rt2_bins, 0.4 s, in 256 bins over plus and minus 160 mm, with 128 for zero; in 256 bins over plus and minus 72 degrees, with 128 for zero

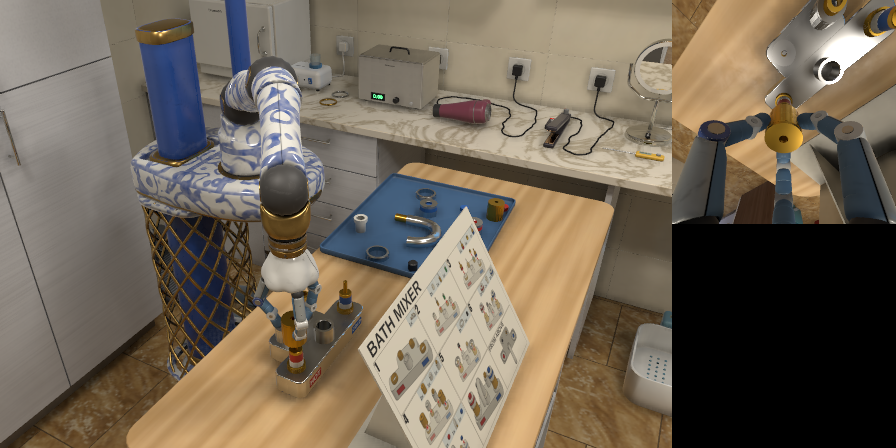R 491 -452 142, 0 1 -100, 94 33 0, 35, tips 0 -26 146, 22 13 146, -23 12 146. Base. Camera 959 -1096 810, -44 74 -52, 86 50 -2

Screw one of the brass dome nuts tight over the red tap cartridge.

0 128 128 120 128 128 128 218 128 128 128 128 128 128 128 128 128 128 128 128
